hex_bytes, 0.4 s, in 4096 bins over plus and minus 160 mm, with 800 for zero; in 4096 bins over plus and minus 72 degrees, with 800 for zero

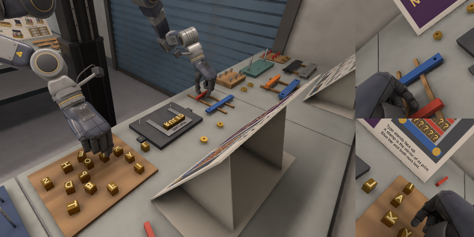R -185 402 398, 1 100 0, 80 0 -60, 15, tips 15 26 124, 15 68 126, 7 44 74, -10 40 66, -21 39 60. L 132 427 780, 0 100 0, -77 0 63, 13, tips 15 -27 124, 15 -66 126, 6 -44 75, -10 -40 66, -21 -39 60. Base. Camera 1305, 3 59 81, 100 -5 0

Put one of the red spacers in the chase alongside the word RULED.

800800800800800800D868008008008008008008008008008008008008008008007FE80480A800800800F078027A580080384D7FF800800800800800800800800800800800800
